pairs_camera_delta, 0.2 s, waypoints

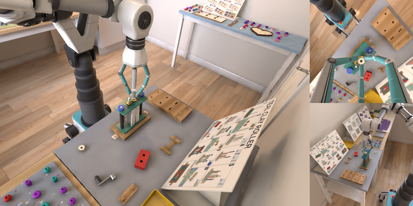R -82 -35 695, -10 72 69, 88 39 -27, 23, tips 0 -18 199, 16 9 199, -16 9 199. Base. Camera 637, 10 -72 -69

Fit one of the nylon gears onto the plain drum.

position x=+0 y=+1 z=+2 rotation rx=-0.6 ry=+2.3 rz=+1.8 grip=-15 thumb thumb_x=+0 thumb_y=+6 thumb_z=-2 index index_x=-7 index_y=-5 index_z=-2 middle middle_x=+7 middle_y=-5 middle_z=-2 | base forward=+0 left=+0 turn_left=+0.0
